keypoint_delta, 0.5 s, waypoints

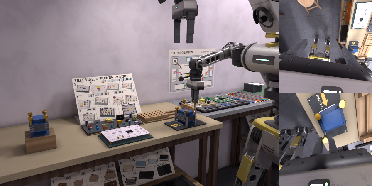R 312 340 1301, 0 100 0, -29 0 96, 19. L 152 -2 833, 0 100 0, -19 0 98, 110. Base. Camera 489, 0 22 98, 100 2 0

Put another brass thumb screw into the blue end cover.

R500505501497500507502500490 L500500500
